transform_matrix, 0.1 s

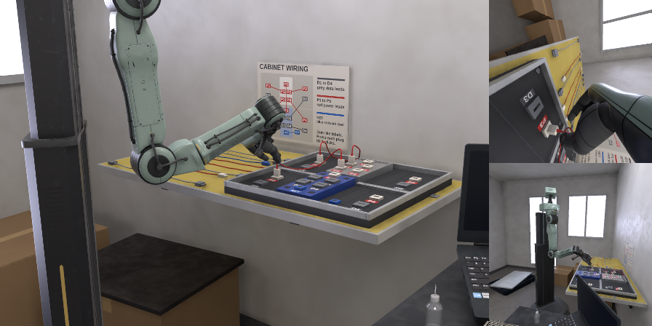R 463 280 94, 55 44 -71, -61 79 1, 15, tips 20 32 149, 20 80 150, 8 52 89, -13 48 79. Base. Camera 111 -1481 531, 15 96 -24, 99 -16 -2
matrix: -0.570 -0.609 0.552 0.463 -0.425 0.793 0.436 0.280 -0.703 0.014 -0.711 0.094; gripper: 0.015; thumb: 0.020 0.032 0.149; index: 0.020 0.080 0.150; middle: 0.008 0.052 0.089; ring: -0.013 0.048 0.079
base: 0.000 0.000 0.000

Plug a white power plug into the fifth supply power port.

matrix: -0.608 -0.501 0.616 0.464 -0.354 0.865 0.354 0.303 -0.710 -0.002 -0.704 0.115; index: 0.020 0.081 0.150; ring: -0.013 0.048 0.080
